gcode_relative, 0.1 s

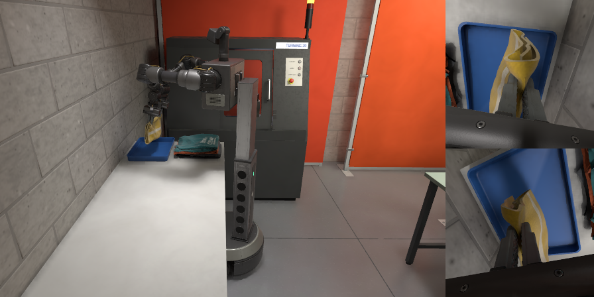R 607 -132 274, 23 6 -97, -95 -18 -24, 7. L 568 71 273, 23 6 -97, 95 18 24, 9. Base. Camera -512 1842 934, 27 -88 -39, -96 -30 1

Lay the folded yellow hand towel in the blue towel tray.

T1 G91 G1 X10.2 Y-1.7 Z-4.0 A0.1 B-0.8 C0.7 S5.0
T2 G91 G1 X6.3 Y-2.9 Z-4.1 A0.1 B-0.8 C0.8 S5.2
